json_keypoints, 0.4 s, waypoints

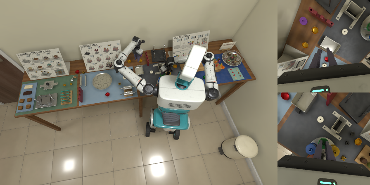R 384 103 911, 16 14 -98, 67 -74 0, 14. L 497 380 964, 0 0 -100, -59 -81 0, 26. Base. Camera -494 247 2175, 45 6 -89, 10 -100 -2
{"right": {"points": [364.6, 85.7, 1028.0, 372.7, 115.5, 910.8, 395.4, 90.5, 910.9]}, "left": {"points": [497.0, 380.2, 1083.6, 484.0, 361.4, 963.6, 510.7, 398.4, 963.5]}, "base": [0.0, 0.0, 0.000]}

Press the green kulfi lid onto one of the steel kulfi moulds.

{"right": {"points": [365.7, 86.4, 1021.9, 377.5, 110.4, 904.5, 390.9, 95.6, 904.5]}, "left": {"points": [498.2, 380.8, 1082.6, 484.9, 362.0, 962.6, 511.6, 398.9, 962.5]}, "base": [0.1, 0.1, 0.000]}
